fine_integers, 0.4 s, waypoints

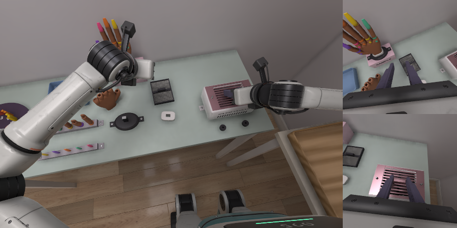R 537 -67 101, 57 7 -82, 12 -99 0, 43. L 591 267 181, 55 -11 -83, -19 -98 0, 40. Camera 214 187 642, 42 -2 -91, -7 -100 -2
53731,-6704,10142,-29574,-1788,-9359,4326,59120,26710,18106,29351,-2828,8998,3955

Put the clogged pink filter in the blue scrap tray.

53771,-6907,13681,-29572,-1795,-9358,3327,57743,19697,17745,29585,-1894,9083,3155
